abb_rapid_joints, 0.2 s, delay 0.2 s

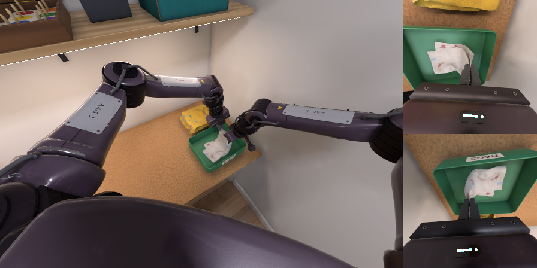R joints 93 22 -115 91 -49 -9 112, 547 -26 146, 28 20 -94, -71 70 -6, 3. L joints 91 15 -114 66 -53 13 11, 603 36 146, 10 -24 -96, 69 -68 24, 2. Torso joints 806. Base. Camera 129 19 727, 57 15 -81, 26 -97 0
T_ROB_R: MoveAbsJ [92.5,22.1,-114.8,90.8,-48.9,-9.1,111.5], vmax, fine, tool0;
T_ROB_R: g_MoveTo 2.9;
T_ROB_L: MoveAbsJ [90.9,14.8,-114.4,66.3,-52.6,13.3,11.5], vmax, fine, tool0;
T_ROB_L: g_MoveTo 2.4;
Set_torso [806.0];
Set_base [0.0,0.0,0.0];

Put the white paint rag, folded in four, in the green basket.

T_ROB_R: MoveAbsJ [91.8,22.0,-117.2,88.1,-46.0,-8.5,109.3], vmax, fine, tool0;
T_ROB_R: g_MoveTo 5.6;
T_ROB_L: MoveAbsJ [88.7,11.4,-115.0,60.8,-50.8,13.9,10.2], vmax, fine, tool0;
T_ROB_L: g_MoveTo 0.0;
Set_base [-0.1,0.0,0.0];
